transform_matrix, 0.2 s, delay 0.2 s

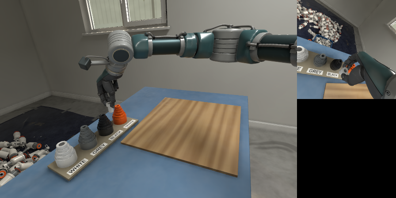R 656 -382 162, 0 0 -100, 81 -59 0, 17, tips 15 30 124, 24 63 125, 6 63 125, -10 41 58, -21 41 52. Base. Camera 376 125 406, 23 -89 -40, -97 -22 -9
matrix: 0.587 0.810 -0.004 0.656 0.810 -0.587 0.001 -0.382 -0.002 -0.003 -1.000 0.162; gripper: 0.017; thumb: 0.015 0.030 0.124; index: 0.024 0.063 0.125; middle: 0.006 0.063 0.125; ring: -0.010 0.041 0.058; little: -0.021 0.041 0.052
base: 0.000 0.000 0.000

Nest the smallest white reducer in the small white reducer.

matrix: 0.588 0.809 -0.001 0.719 0.809 -0.588 0.000 -0.302 -0.001 -0.001 -1.000 0.162; gripper: 0.002; thumb: 0.016 0.038 0.122; index: 0.023 0.060 0.124; middle: 0.006 0.058 0.123; ring: -0.010 0.043 0.056
